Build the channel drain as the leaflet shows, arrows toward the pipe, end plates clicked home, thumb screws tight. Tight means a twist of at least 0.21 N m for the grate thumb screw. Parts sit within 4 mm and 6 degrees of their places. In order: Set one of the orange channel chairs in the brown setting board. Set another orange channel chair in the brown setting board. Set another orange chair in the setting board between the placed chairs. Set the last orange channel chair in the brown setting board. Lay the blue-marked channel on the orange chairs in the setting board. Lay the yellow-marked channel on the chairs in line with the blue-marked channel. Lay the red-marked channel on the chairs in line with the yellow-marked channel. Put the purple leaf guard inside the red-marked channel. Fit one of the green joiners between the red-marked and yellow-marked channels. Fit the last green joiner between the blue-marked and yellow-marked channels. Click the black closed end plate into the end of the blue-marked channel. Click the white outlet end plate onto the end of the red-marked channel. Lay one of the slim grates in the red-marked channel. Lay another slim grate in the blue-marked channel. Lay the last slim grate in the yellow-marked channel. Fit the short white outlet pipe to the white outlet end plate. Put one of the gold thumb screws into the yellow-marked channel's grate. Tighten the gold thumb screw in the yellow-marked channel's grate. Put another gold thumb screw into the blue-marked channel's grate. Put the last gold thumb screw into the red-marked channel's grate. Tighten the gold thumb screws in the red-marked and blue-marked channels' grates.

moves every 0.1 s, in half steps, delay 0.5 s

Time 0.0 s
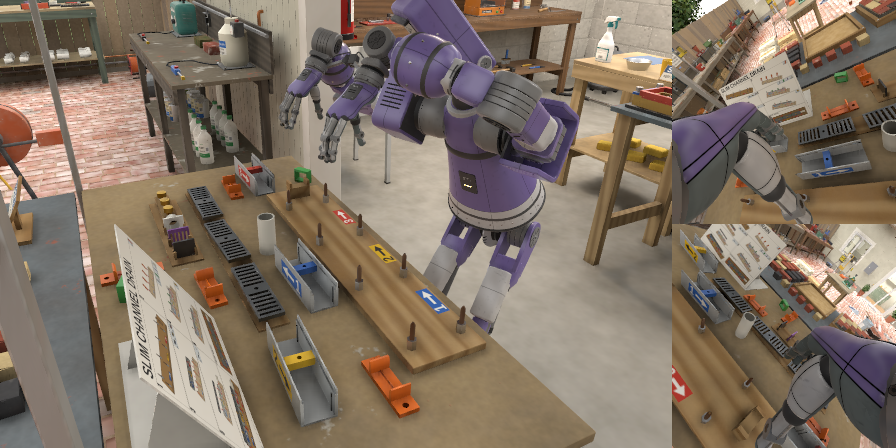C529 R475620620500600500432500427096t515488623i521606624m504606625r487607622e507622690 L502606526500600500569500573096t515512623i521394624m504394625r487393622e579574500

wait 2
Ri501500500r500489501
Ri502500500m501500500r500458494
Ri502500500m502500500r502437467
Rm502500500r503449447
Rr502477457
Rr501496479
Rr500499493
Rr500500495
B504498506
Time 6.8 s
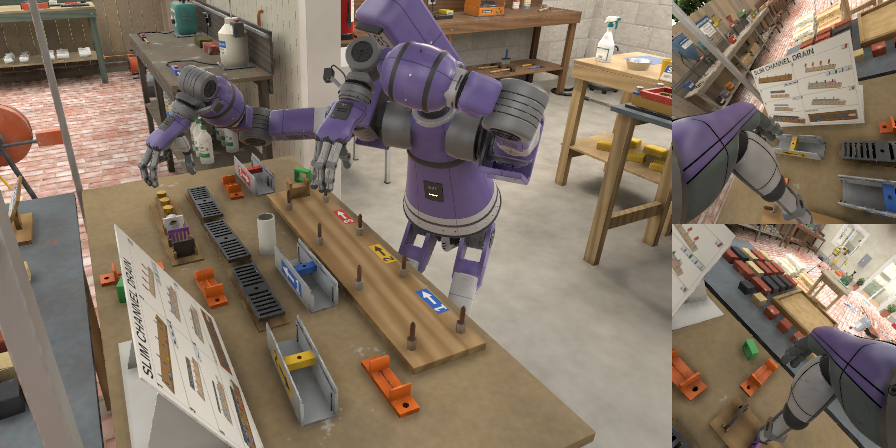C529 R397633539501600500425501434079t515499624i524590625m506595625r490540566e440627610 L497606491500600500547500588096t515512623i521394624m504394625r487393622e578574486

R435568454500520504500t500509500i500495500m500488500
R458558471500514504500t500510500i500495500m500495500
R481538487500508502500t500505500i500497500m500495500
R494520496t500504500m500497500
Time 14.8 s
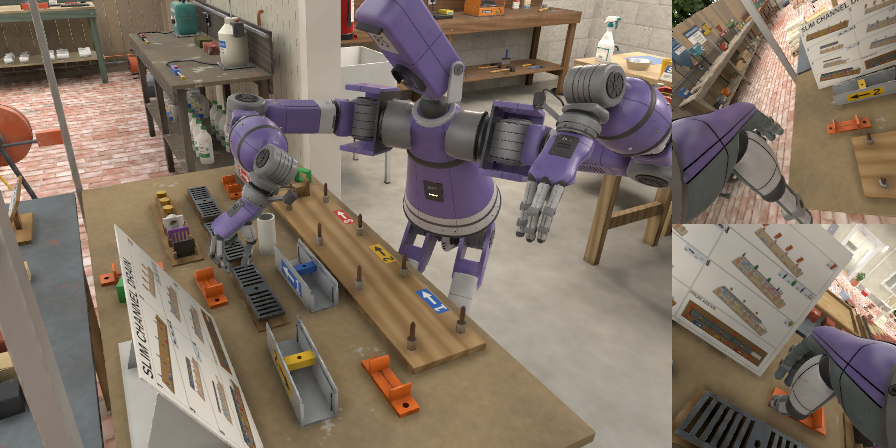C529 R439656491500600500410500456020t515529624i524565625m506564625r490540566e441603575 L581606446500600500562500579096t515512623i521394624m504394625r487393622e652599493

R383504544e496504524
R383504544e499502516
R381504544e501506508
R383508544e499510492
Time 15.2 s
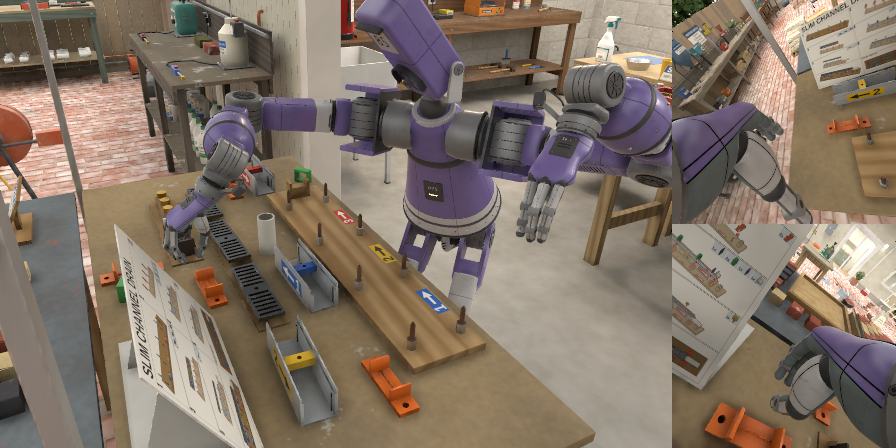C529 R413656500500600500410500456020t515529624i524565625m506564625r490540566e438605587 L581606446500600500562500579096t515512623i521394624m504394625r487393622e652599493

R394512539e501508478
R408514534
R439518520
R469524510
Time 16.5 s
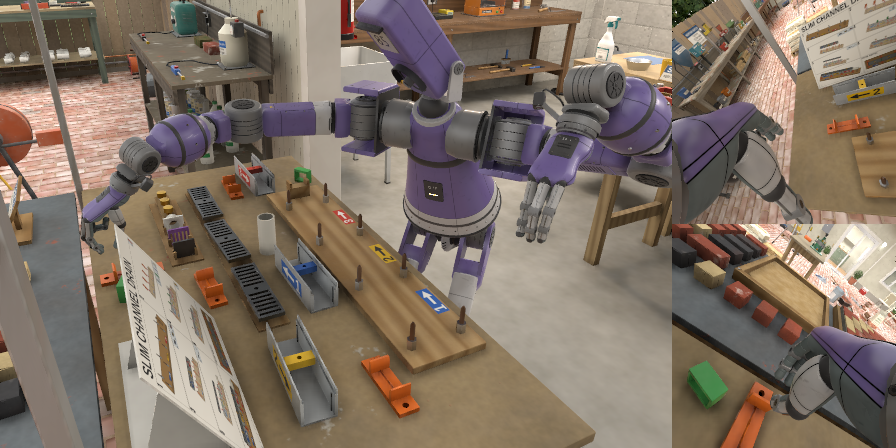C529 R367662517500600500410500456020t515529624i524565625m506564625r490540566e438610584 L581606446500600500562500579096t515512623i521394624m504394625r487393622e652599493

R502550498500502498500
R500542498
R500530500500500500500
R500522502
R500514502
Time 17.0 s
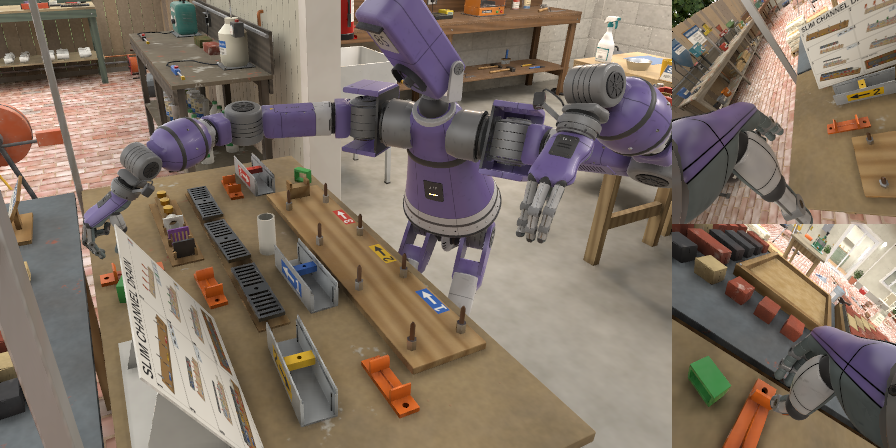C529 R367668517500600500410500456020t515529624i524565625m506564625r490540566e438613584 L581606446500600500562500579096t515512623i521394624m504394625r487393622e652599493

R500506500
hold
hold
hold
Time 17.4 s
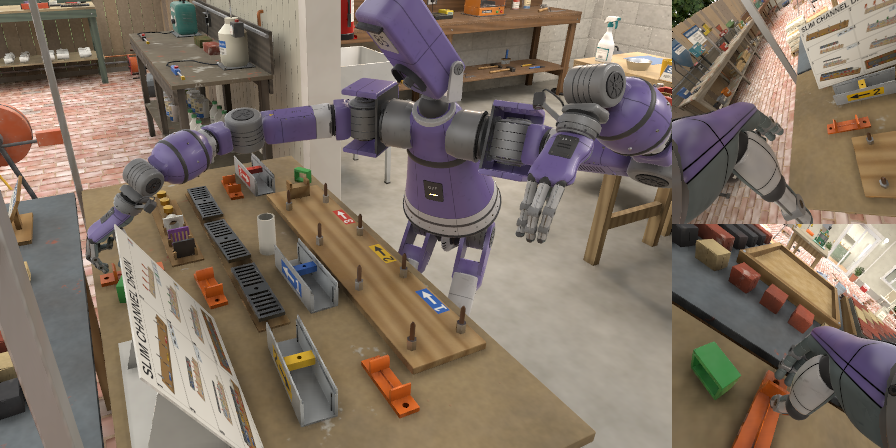C529 R367676517500600500410500457020t515529624i524565625m506564625r490540566e439616583 L581606446500600500562500579096t515512623i521394624m504394625r487393622e652599493

Rt500505500i500495500m500496500
hold
Ri500495500m500496500
Rt500503500i500495500m500496500
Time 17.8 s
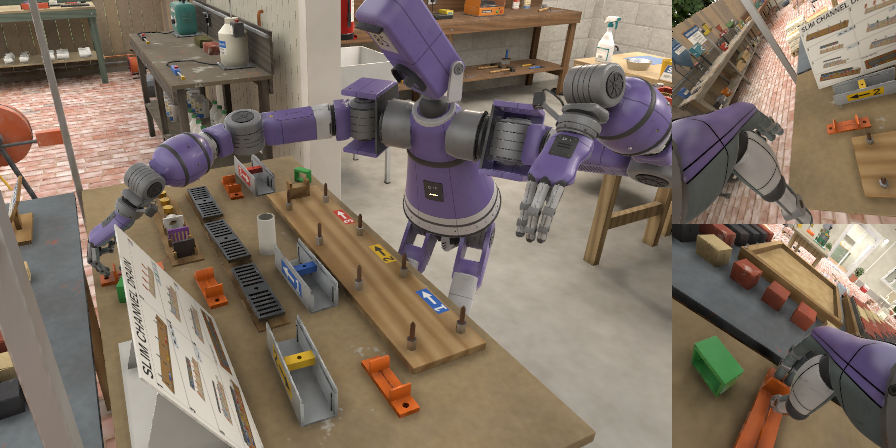C529 R367677517500600500410500457020t515529624i524565625m506564625r490540566e439617582 L581606446500600500562500579096t515512623i521394624m504394625r487393622e652599493

Rt500503500i500495500m500496500
Rt500503500i500495500m500496500
Rt500503500i500494500m500495500
Rt500499500i500499499m500495500
Rt500503499i499497499m500499499
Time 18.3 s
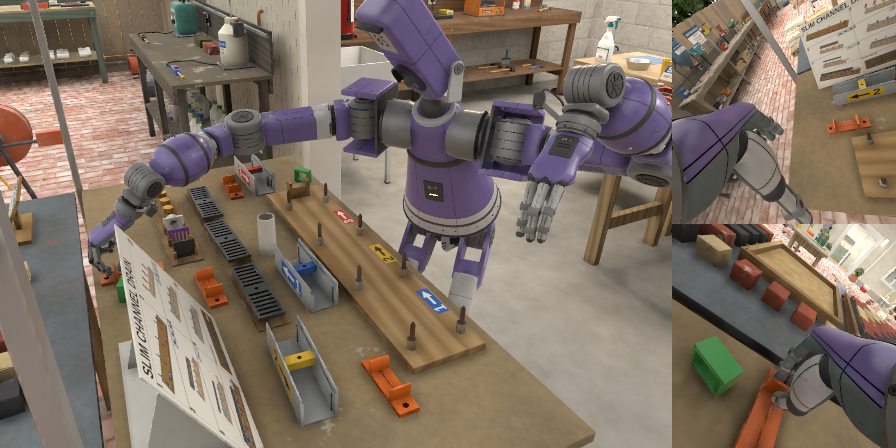C529 R367677517500600500410500457009t515534624i524559626m506559625r490540566e439617582 L581606446500600500562500579096t515512623i521394624m504394625r487393622e652599493

Rt501512496i499495498m500497498r500500498
Rt502520493i498492497m500495496r500500497
Rt502521492i498490496m499492496
R500488500r500500497
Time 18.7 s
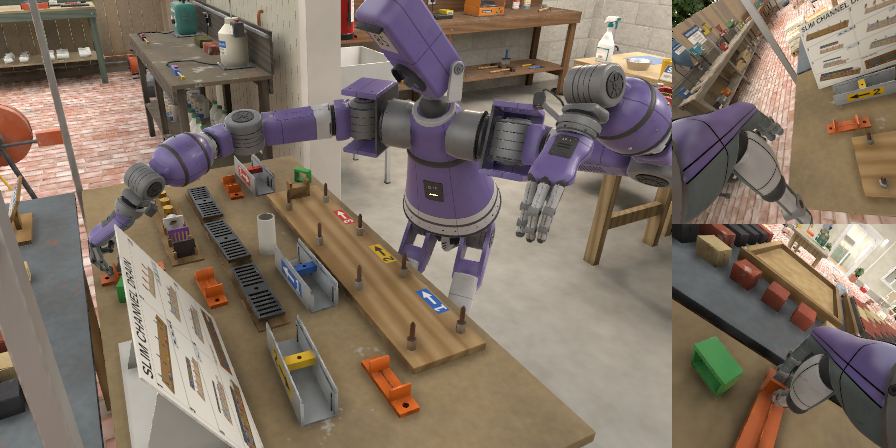C529 R367677517500600500410500457005t515535625i524554626m506555626r490540566e439617582 L581606446500600500562500579096t515512623i521394624m504394625r487393622e652599493

R500466500r500500497
R518440493t503519493
R547418483r500500497e494458532
R574416473e496456536
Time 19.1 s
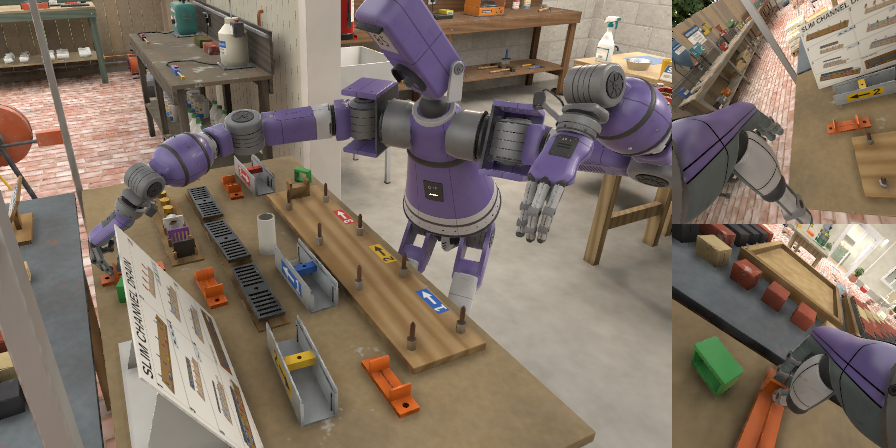C529 R367677517500600500410500457002t515537624i524554626m506555625r490540563e439617582 L581606446500600500562500579096t515512623i521394624m504394625r487393622e652599493

R594428466e498464526
R608442459r500501498e501472516
R614456459e500480504
R617464456e503482492
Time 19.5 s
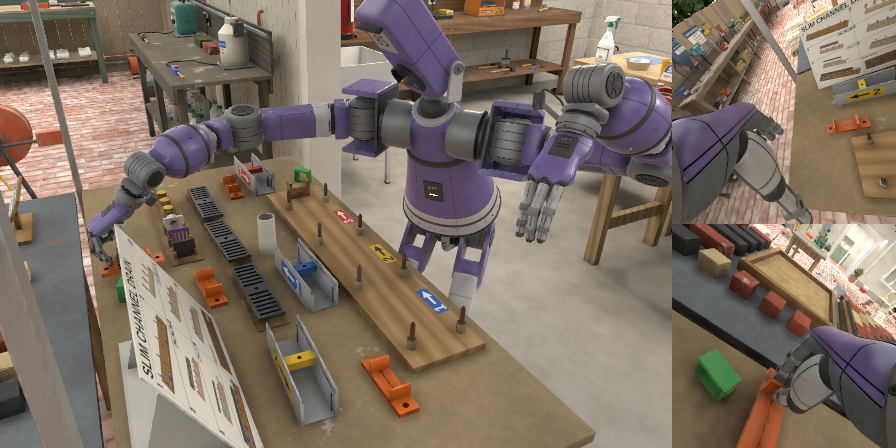C529 R371666515500600499410500457002t515537624i524554625m506555625r490540560e438611587 L581606446500600500562500579096t515512623i521394624m504394625r487393622e652599493

R621472454r500501499e503484480
R623474454e506480468
R623478454e507480459
R621484454r500501499e511480449
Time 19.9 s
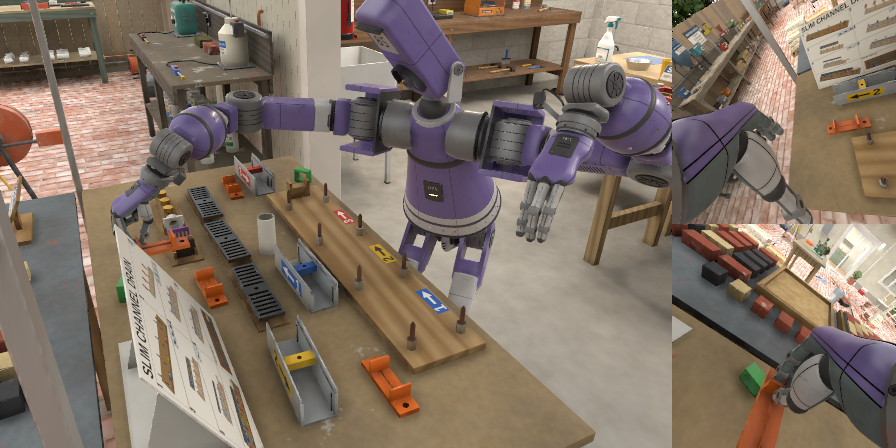C529 R393653508500600499410499457002t515537624i524554625m506555625r490541557e438605591 L581606446500600500562500579096t515512623i521394624m504394625r487393622e652599493

R621484454
R621488456
R621490454
R623490454e531480422
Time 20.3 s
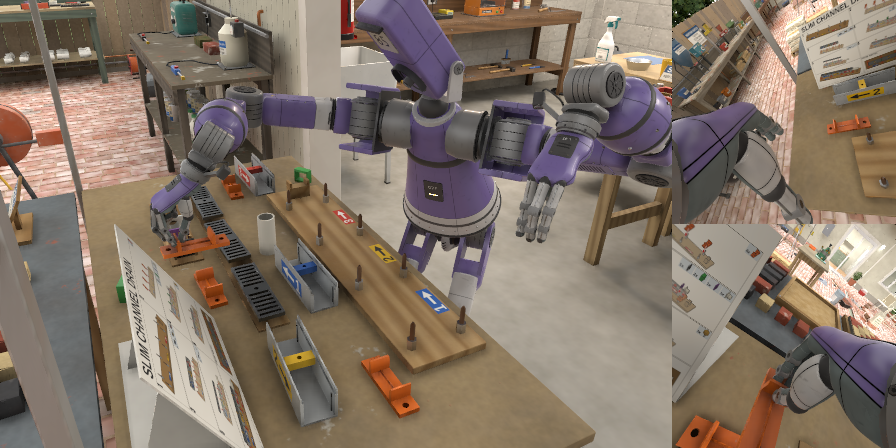C529 R419647498500600500410500457002t515537624i524554625m506555625r490542557e439601585 L581607446500600500562500579096t515512623i521394624m504394625r487393622e652600493

R621492454e539476419
R619494454e545484417
R621498454e555488412
R617500456e561490416
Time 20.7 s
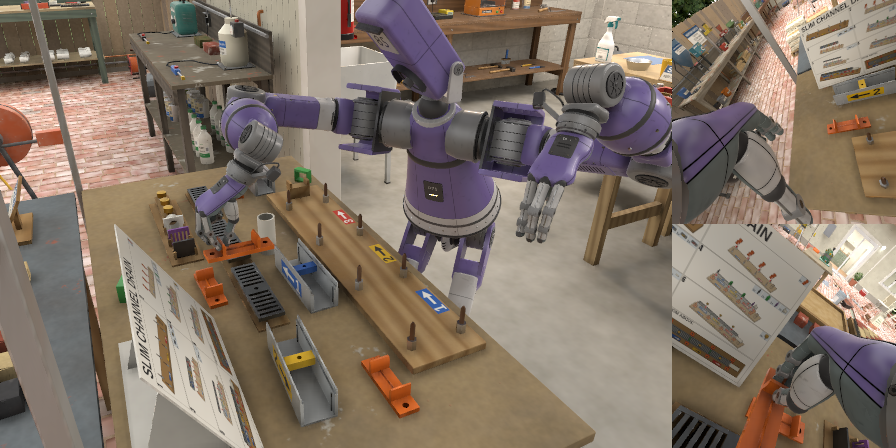C529 R445644489500600499410500457002t515537624i524554625m506555625r490543556e443598572 L581606446500600500562500579096t515512623i521394624m504394625r487393622e652599493

R621500456e569490417
R621502456
R621506454
R619508454
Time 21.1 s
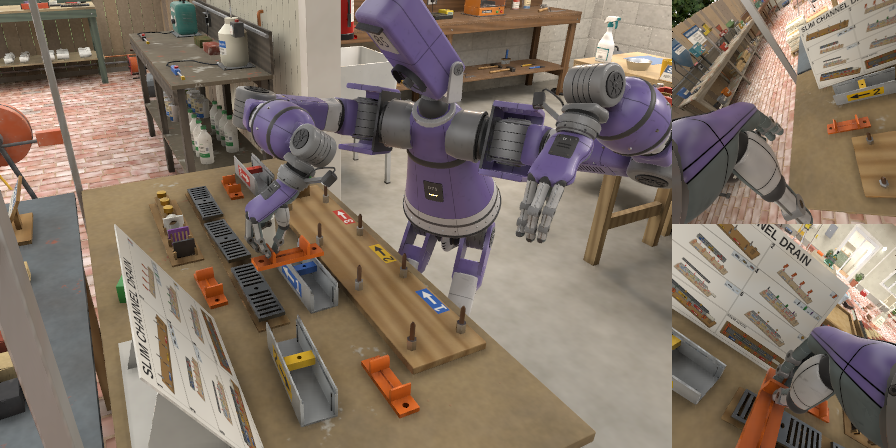C529 R471643479500600500410500457002t515537624i524554625m506555625r490543556e453594554 L581606446500600500562500579096t515512623i521394624m504394625r487393622e652599493

R617510456e596504438
R619514456e603506445
R617518456e613514449
R610526459e610522459
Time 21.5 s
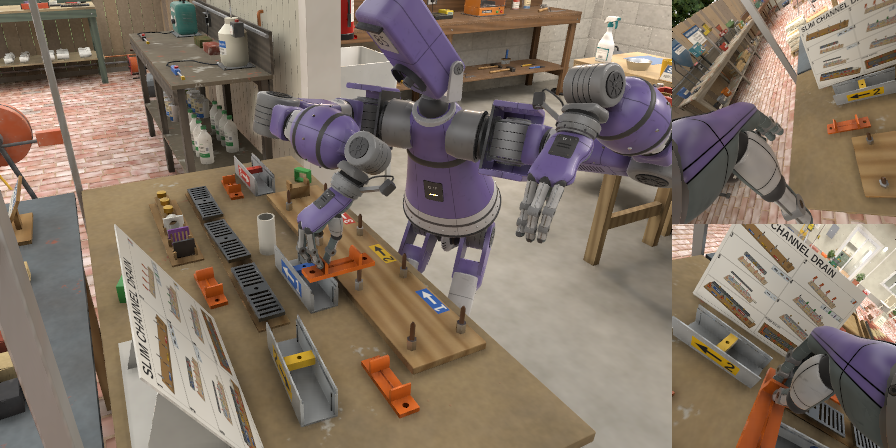C529 R498644470500600500410500457002t515537624i524554625m506555625r490543556e469593536 L581606446500600500562500579096t515512623i521394624m504394625r487393622e652599493

R598534464e600528470
R568536474e575526481
R535536488
R512522495
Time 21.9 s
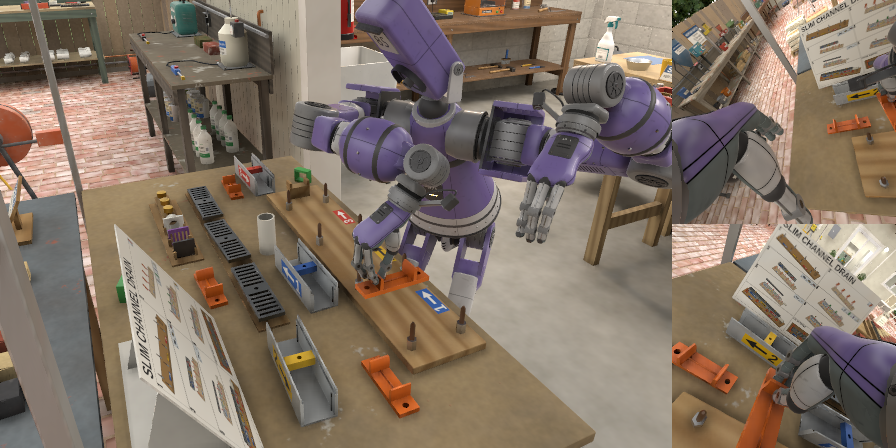C529 R524647460500600500410500457002t515537624i524554625m506555625r490543556e492595524 L581606446500600500562500579096t515512623i521394624m504394625r487393622e652600493

R502508498
R500502500
hold
hold
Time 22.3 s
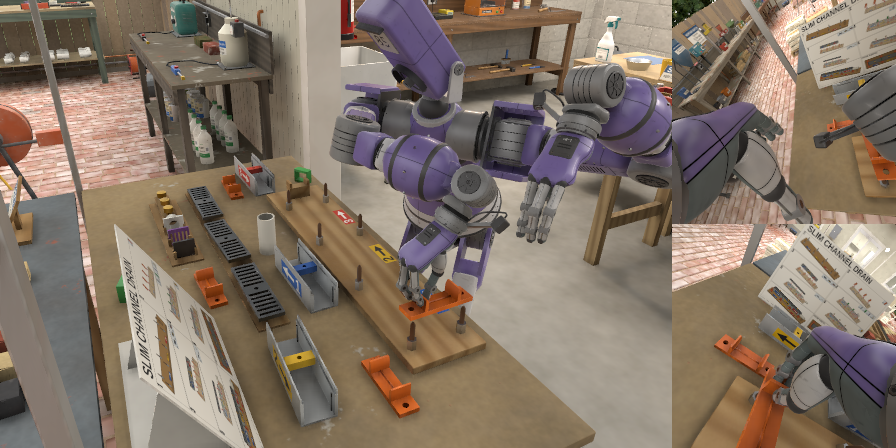C529 R539654455500600500410500457002t515537624i524554625m506555625r490543556e509601519 L581606446500600500562500579096t515512623i521394624m504394625r487393622e652600493

R498504502502506496500
R496510502501510492500
R498516502502506494500
R500522500
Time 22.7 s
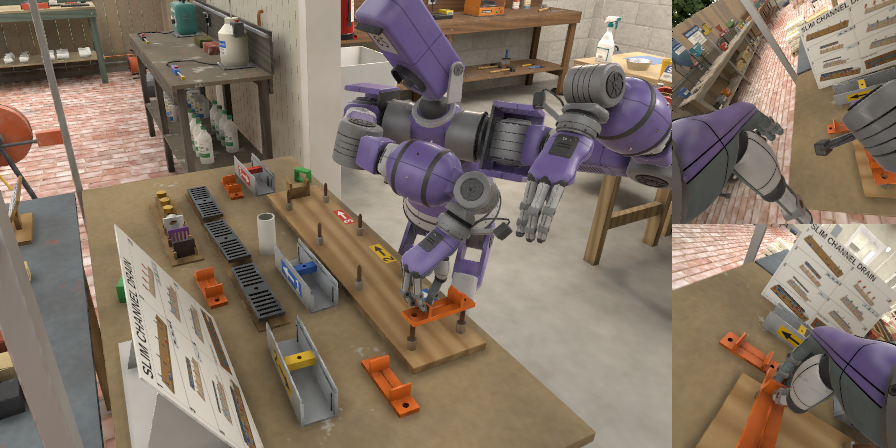C529 R539655455500600500410500457002t515537624i524554625m506555625r490543556e509602519 L581606446500600500562500579096t515512623i521394624m504394625r487393622e652600493

R500524500
R500526500
R498528500i497489496e500530496
R500528500
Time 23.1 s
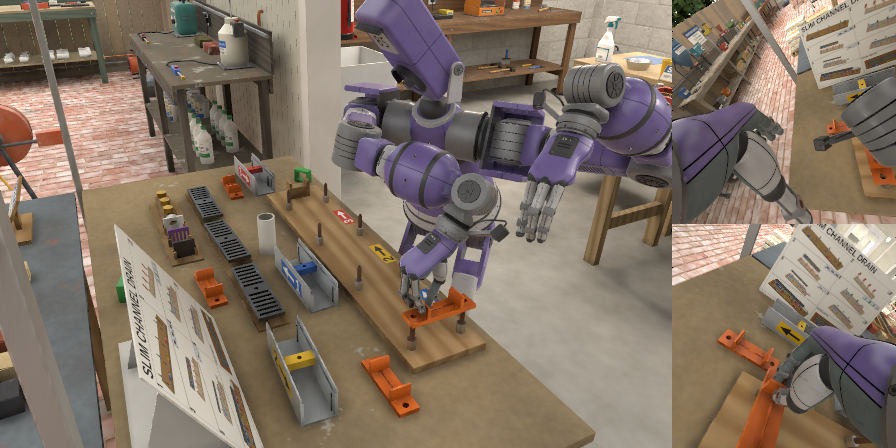C529 R539658455504600501408504461002t515537624i524554625m506555625r490543556e508603519 L581606446500600500562500579096t515512623i521394624m504394625r487393622e652600493

R500524500
R500518500
hold
hold
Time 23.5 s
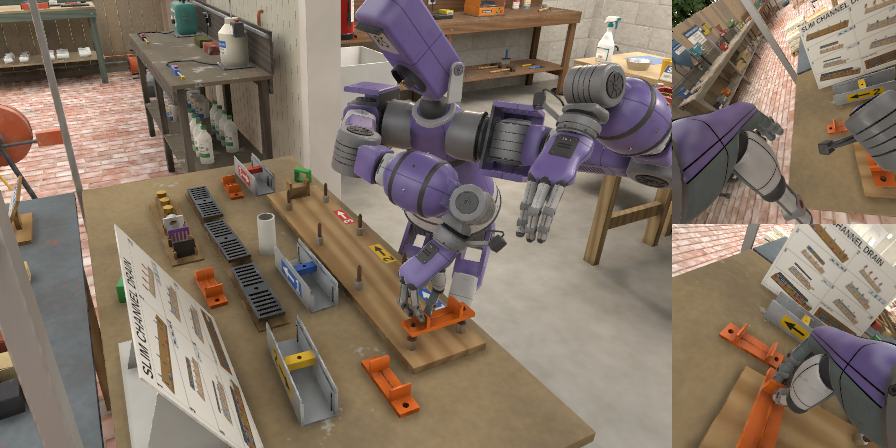C529 R539663455504600501408504461002t515537624i524554626m506555625r490543556e508608519 L581606446500600500562500579096t515512623i521394624m504394625r487393622e652599493

hold
hold
R502500500t502510497i499495498m500496498
R504498500t499500500i500499500m500499500
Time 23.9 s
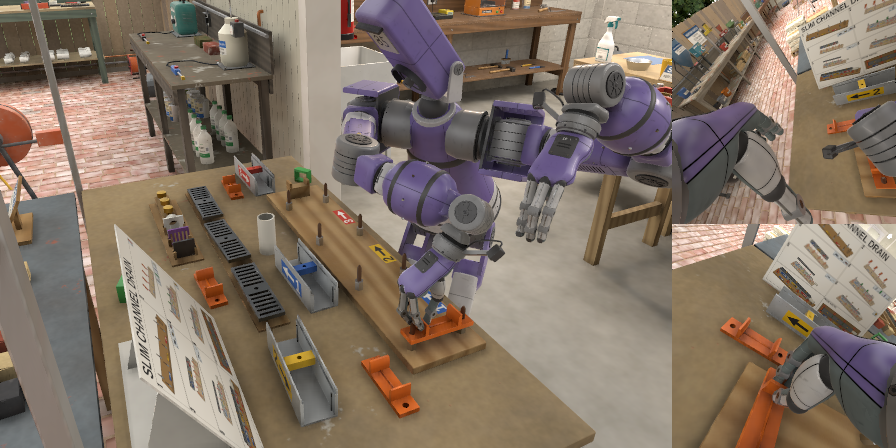C529 R539667455504600501408504461002t515537624i523553626m505555625r490543556e508610519 L581606446500600500562500579096t515512623i521394624m504394625r487393622e652599493

R504498502t500499500i500501500m500501500
R504492502t500499500i500502500m500502500
R504474502t500498499i500502499m500502499
R498456502500498500500t500497500i499502500m500502500
R473452510500482500500i500507499m500504500r500499504
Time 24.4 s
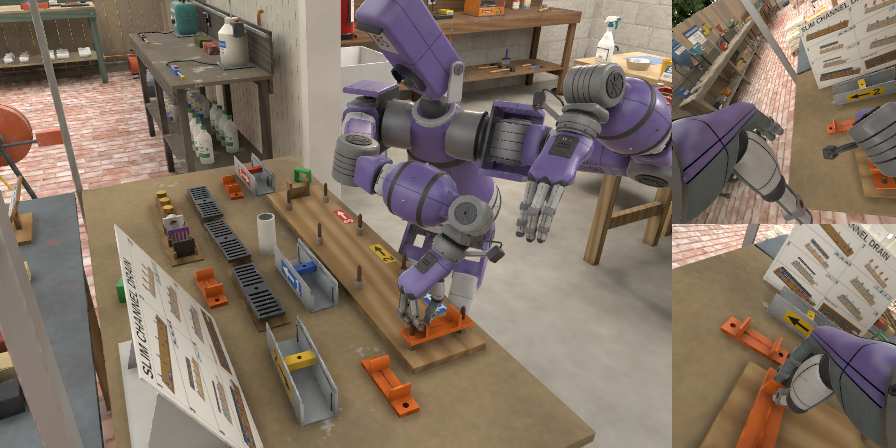C529 R539667455504600501408504461003t515536624i524554626m505555625r490543556e508610519 L581606446500600500562500579096t515512623i521394624m504394625r487393622e652599493

R441460522500466500500t501498500i500506500r500499505
R408472536500456500500i500504500m501503500r500499505e364472541
R396484541500454502500r500499505e361478555
R430492529500468502500r500499505e410486542
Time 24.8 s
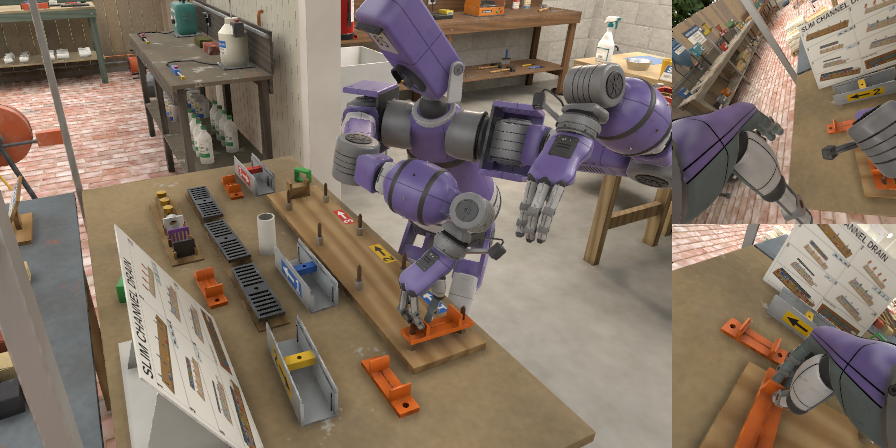C529 R540663455504600501408504461008t514534624i524557626m505558625r490543556e508608519 L581606446500600500562500579096t515512623i521394624m504394625r487393622e652599493

R479498511i500499500r500499504
hold
R502500498
hold
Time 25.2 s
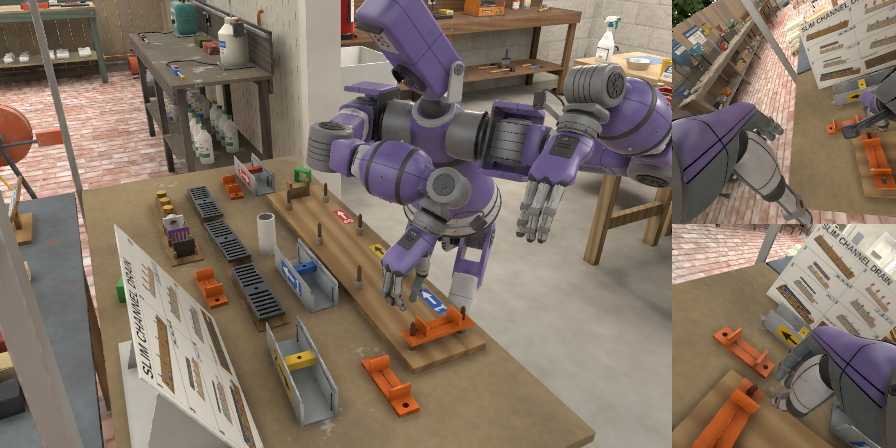C529 R525656461503600501421503439015t515532624i523562626m506562625r490542561e482602526 L581606446500600500562500579096t515512623i521394624m504394625r487393622e652599493

hold
R451498519500480500500t500497501i500503500m500503500
R400496538500460500500
R373498550500452500500t500498500m500502500e375502606
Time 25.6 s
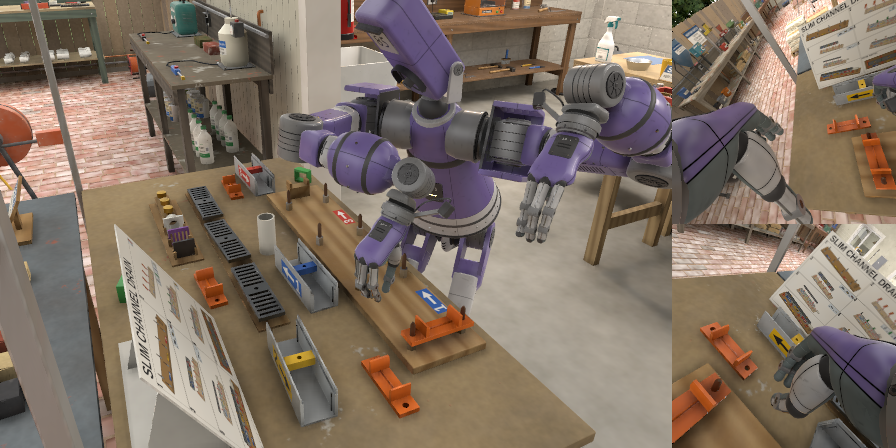C529 R520655463502600501427503431015t515532624i523562626m506562625r490541566e479602528 L581606446500600500562500579096t515512623i521394624m504394625r487393622e652600493

R379500550500454500500e393500615
R379500548500452500500
R385502545500454500500
R381506548500454502500
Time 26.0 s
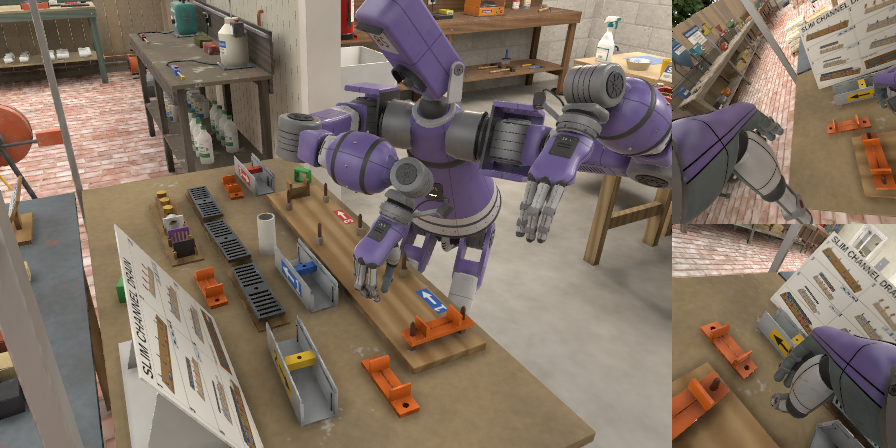C529 R513655466502600502434503425017t515531624i523563626m506563625r490541566e467602536 L582606445500600500562500579096t515512623i521394624m504394625r487393622e652600493

R381504548498454502500
R377504548498452500500
R379506548500452500500e480514587
R381510548500450502500e488514567
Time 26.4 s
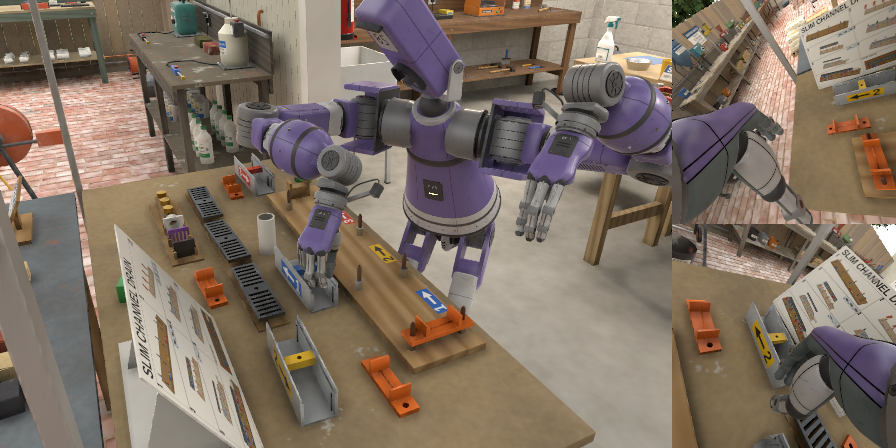C529 R486655476501600502465502406020t515529624i523564626m506564625r490541566e446604562 L581606446500600500562500579096t515512623i521394624m504394625r487393622e652599493

R383512546498450502500e495518544
R389516543498450500500e497518522
R404522538500452500500
R438526526500464500500
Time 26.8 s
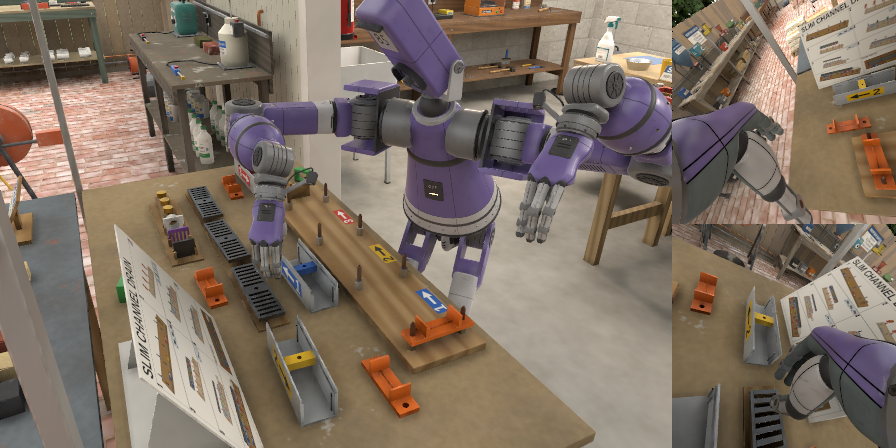C529 R460656486500600501499501400020t515529624i523564626m506564625r490541566e439608584 L581606446500600500562500579096t515512623i521394624m504394625r487393622e652599493

R469518512498476502500
R490514505500488502500
R498506500
hold
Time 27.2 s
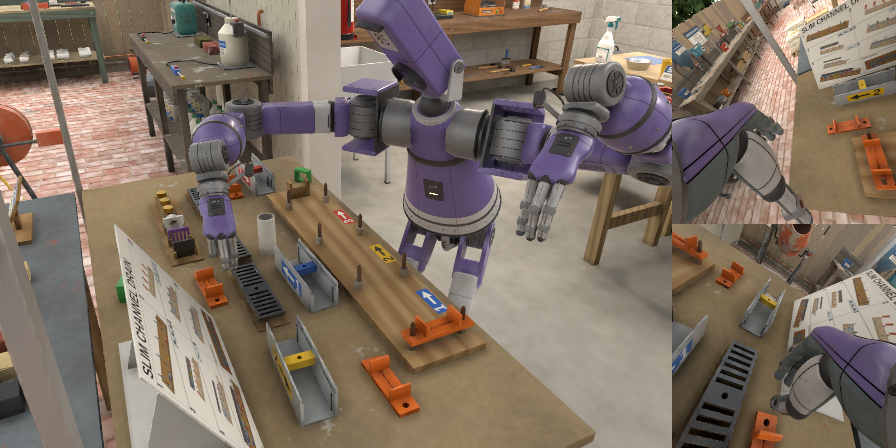C529 R436659496500600500534500406020t515529624i523564626m506564625r490541566e438612589 L581607446500600500562500579096t515512623i521394624m504394625r487393622e652600493

hold
R500520500
R500542500
R500552502
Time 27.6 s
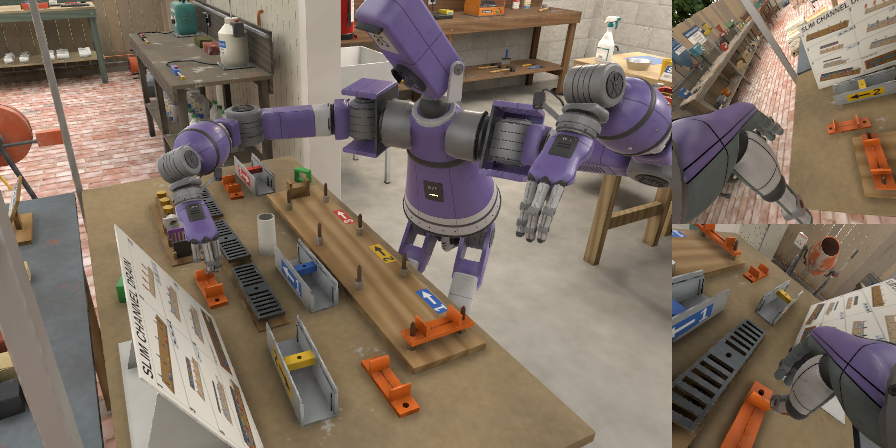C529 R429662498500600499548500412020t515529624i523564626m506564625r490541566e438614587 L581606446500600500562500579096t515512623i521394624m504394625r487393622e652599493

R500548500
R500540500
R502530500
R502522500
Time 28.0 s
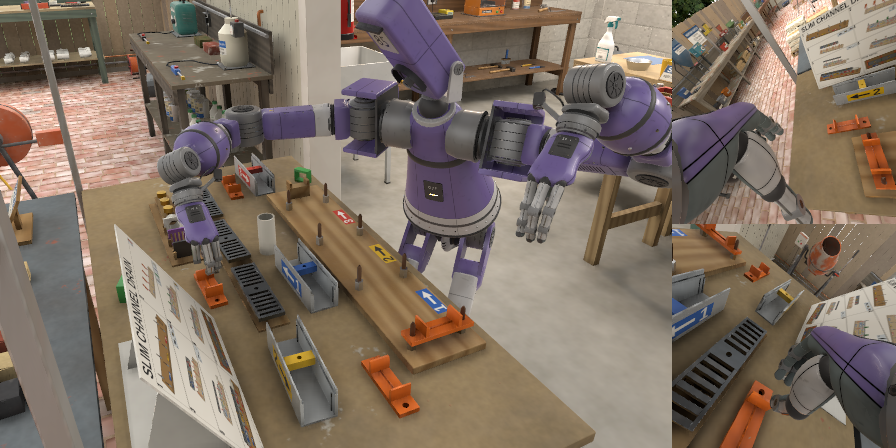C529 R429665498500600500547500412020t515529624i523564626m506564625r490541566e438616587 L581606446500600500562500579096t515512623i521394624m504394625r487393622e652599493

R500514500
hold
hold
hold
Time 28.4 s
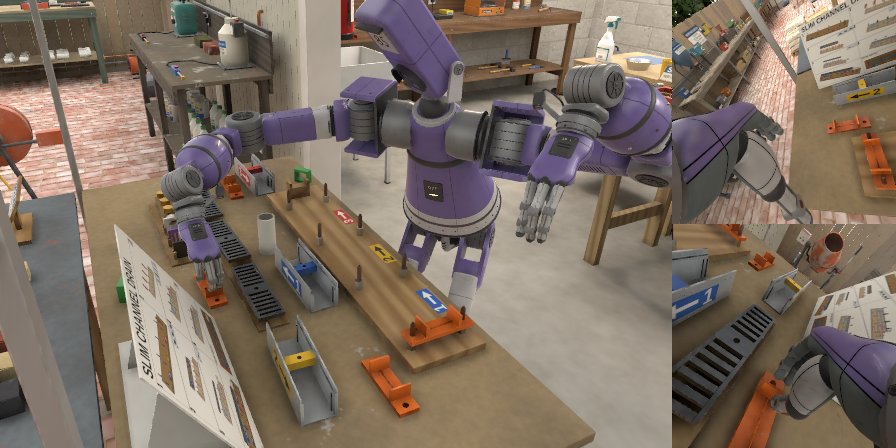C529 R429675498500600500547500412020t515529624i523564626m506564625r490541566e438619587 L581606446500600500562500579096t515512623i521394624m504394625r487393622e652599493

Rt500505500i500494500m500495500
hold
Ri500494500m500495500
Rt500504500i500494499m500495500
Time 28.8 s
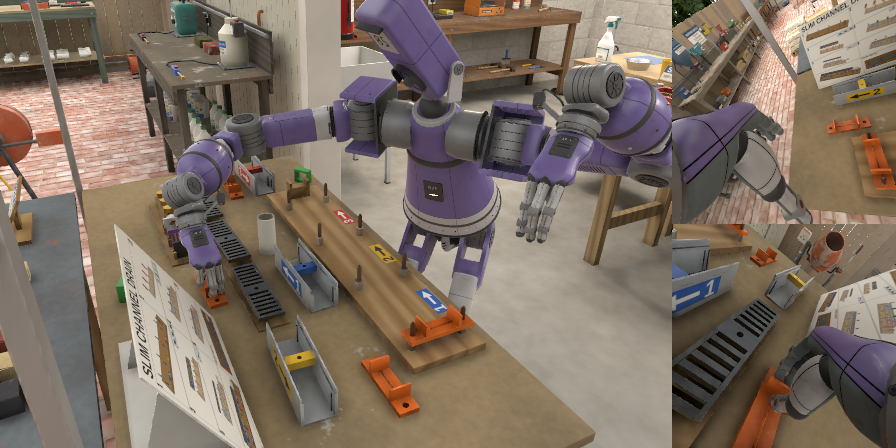C529 R429677498500600500547500412020t515529624i523564626m506564625r490541566e438620587 L581606446500600500562500579096t515512623i521394624m504394625r487393622e652599493

Ri500494500m500495500
Rt500504500i500494500m500495500
Rt500499500i500500499m500495500
R500502500t500503499i500497499m500498499
Rt501512496i499494497m499496497r500500498
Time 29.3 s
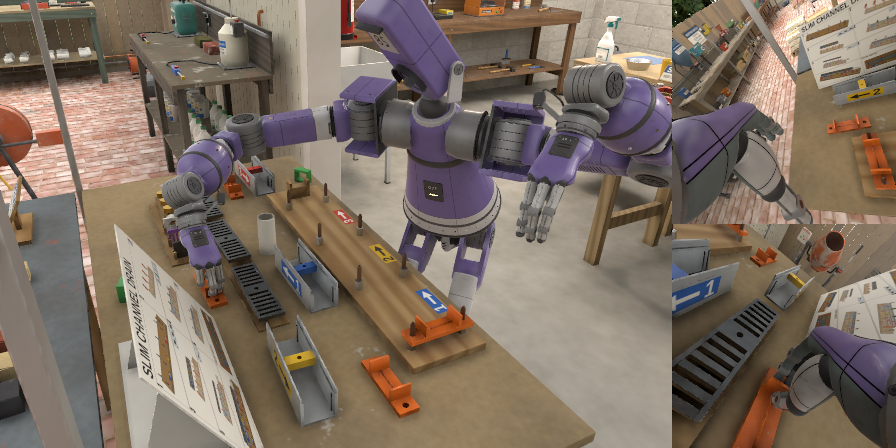C529 R429677498500600500547500412008t515534624i524557626m506558625r490541566e438620587 L581606446500600500562500579096t515512623i521394624m504394625r487393622e652599493

Rt502520493i498490497m499494496r500500497
R500490500502502500500t502521492i497490496m499492496
R500470500i497490496r500500497e498480502
R510440497500508500500r500500497
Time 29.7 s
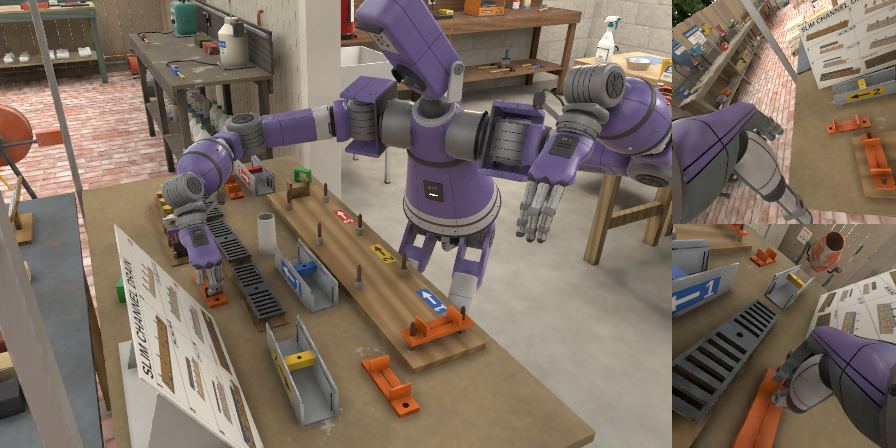C529 R429677498500600500547500412005t515534625i524555625m507554626r490541566e438620587 L581606446500600500562500579096t515512623i521394624m504394625r487393622e652599493

R528414494500522500500
R552408491500536500500r500500497
R577420483500548500500
R599440478500556500500
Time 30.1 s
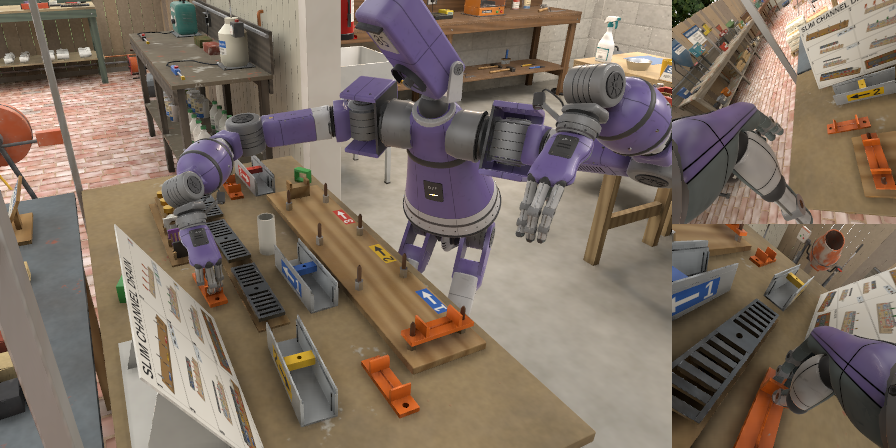C529 R429675498500600501547501412002t515537624i523553625m506554625r490541562e438618587 L581606446500600500562500579096t515512623i521394624m504394625r487393622e652599493

R611458475500558500500i498489496r500501498e501466488
R613474475498556498500e506466464
R614484473498552498500
R609492475500542498500r500501499
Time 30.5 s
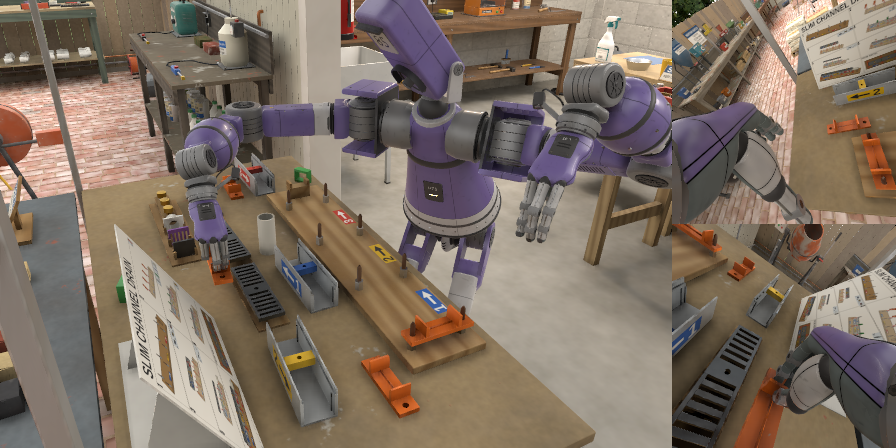C529 R440657496499600500524501403002t515537624i523553625m506554625r490541559e437611592 L581606446500600500562500579096t515512623i521394624m504394625r487393622e652600493

R591498480500530498500
R563498486500518500500
R528500494500508500500
R506500498
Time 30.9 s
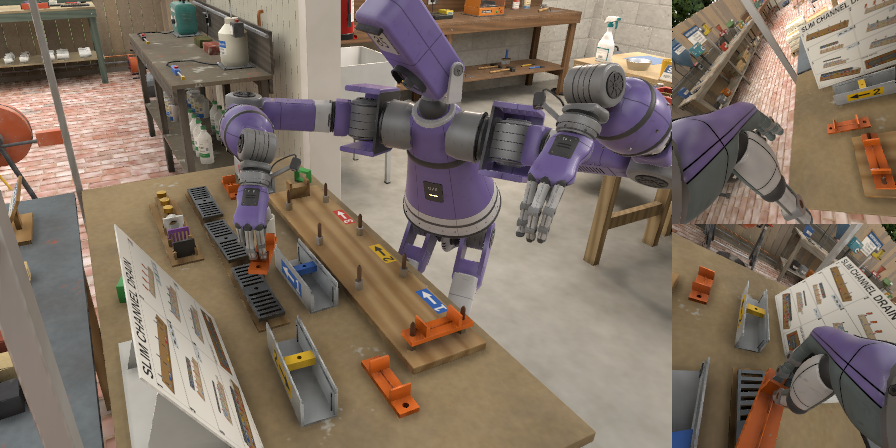C529 R464650491499600500483500401002t515536624i524553626m506554625r490542557e439604584 L581606446500600500562500579096t515512623i521394624m504394625r487393622e652599493

hold
hold
B498501496
B492503486
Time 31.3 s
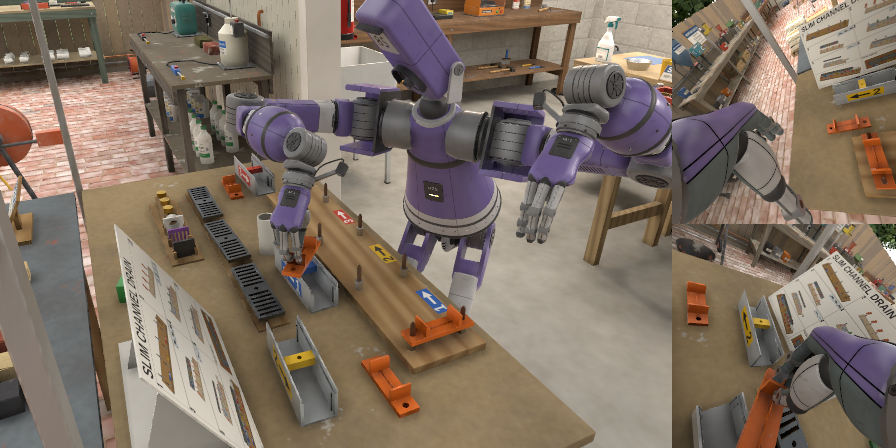C529 R478650488499600500469499405002t515536624i524553626m506554625r490542556e442602573 L581606446500600500562500579096t515512623i521394624m504394625r487393622e652600493

R500498502 B484506472
B477510458
B471513447
B465515437
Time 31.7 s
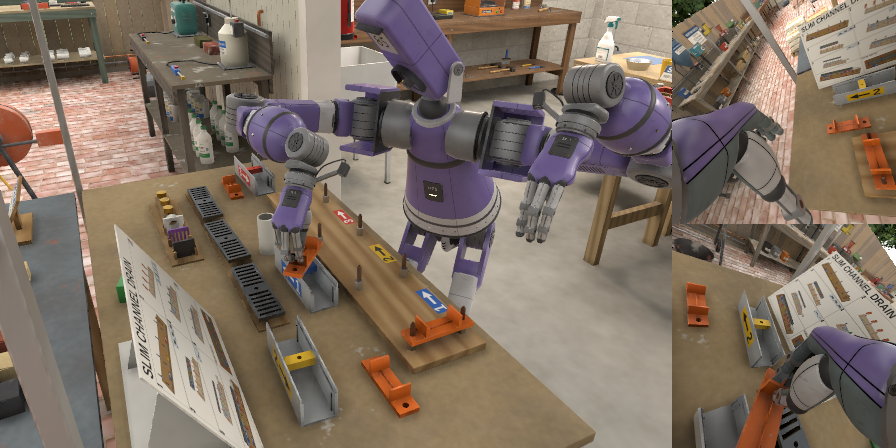C529 R478650488499600500468499405002t515536624i524553626m506554625r490542556e442602574 L581606446500600500562500578096t515512623i521394624m504394625r487393622e651600493

B462517430
B461518428
B461518427
B464516432
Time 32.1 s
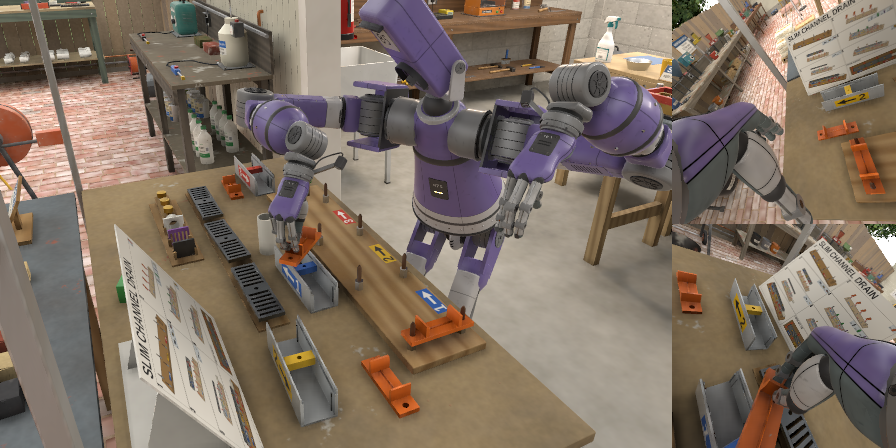C529 R474650505499600500457500410002t515536624i524553626m506554625r490542556e449602594 L572606451500600500571500571096t515512623i521394624m504394625r487393622e647600490

B467515437
Rt504519493i497489495r500501499 B471513446
B477510458
B485506473
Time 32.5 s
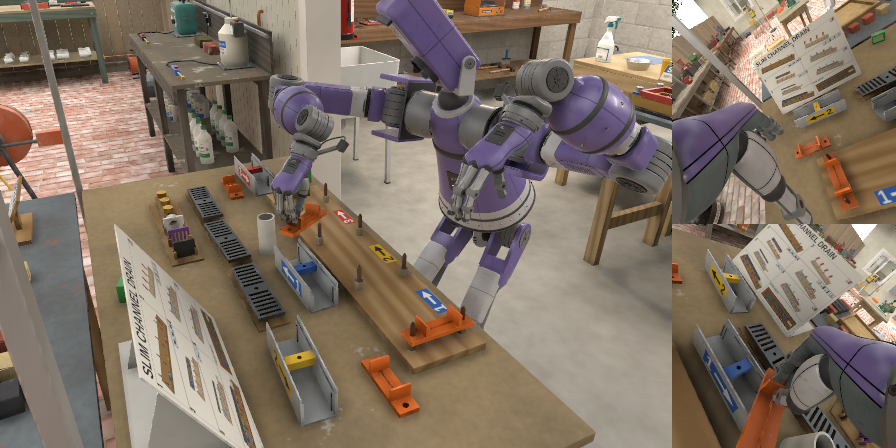C529 R474650538499600500439499421002t515536624i524553626m506554625r490542556e467602630 L557606464500600500584500554096t515512623i521394624m504394625r487393622e639599485

B494502488
hold
hold
hold
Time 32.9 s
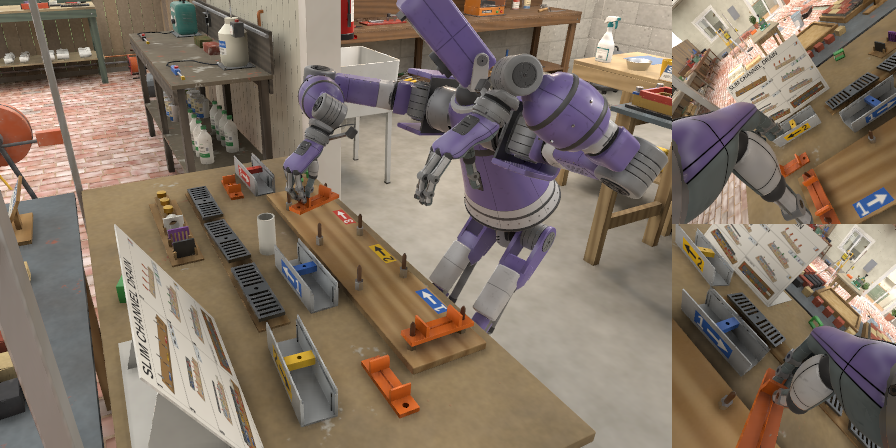C529 R478650562499600500427499432002t515536624i524553625m506554625r490543555e487602654 L548606476500600500592500539096t515512623i521394624m504394625r487393622e632599483

hold
hold
hold
R517502485500506500500
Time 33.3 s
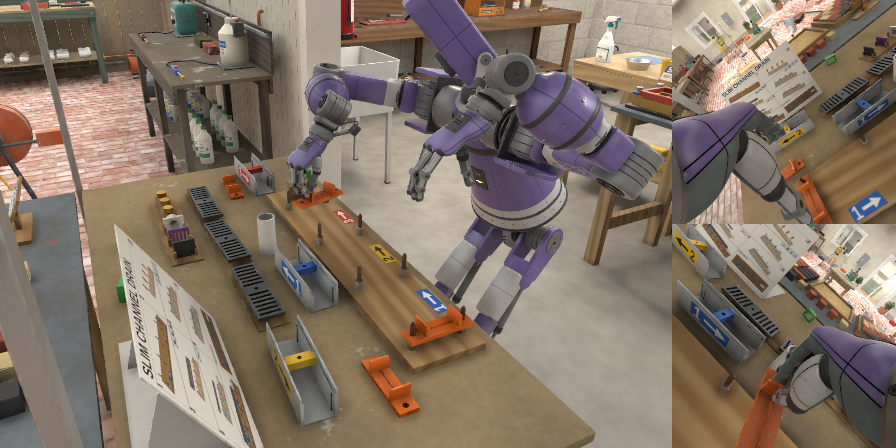C529 R478650565499600500425500433002t515536624i524553625m506554625r490543555e489602657 L546606477500600500593500537096t515512623i521394624m504394625r487393622e631600483

R536504470500516500500i497488495m500493497
R555508454500530500500
R561514450500538500500
R544520463500530500500
